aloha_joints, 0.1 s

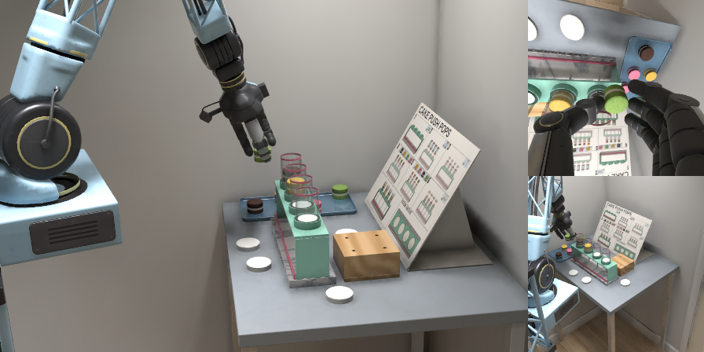R joints -10 24 25 127 -61 18 8, 593 290 215, 37 10 -93, 15 97 17, 35, tips 0 -29 175, 30 26 178, 0 29 178, -30 26 177. Torso joints 620. Base. Camera -34 -1367 761, 34 88 -33, 93 -37 -4
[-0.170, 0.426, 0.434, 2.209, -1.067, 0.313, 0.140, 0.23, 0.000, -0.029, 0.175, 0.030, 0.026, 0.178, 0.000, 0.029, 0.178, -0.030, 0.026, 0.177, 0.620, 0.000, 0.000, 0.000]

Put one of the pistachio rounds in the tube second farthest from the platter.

[-0.247, 0.372, 0.348, 2.210, -0.972, 0.473, 0.460, 0.13, 0.000, -0.026, 0.174, 0.030, 0.026, 0.178, 0.000, 0.024, 0.177, -0.030, 0.027, 0.177, 0.619, 0.000, 0.000, 0.000]
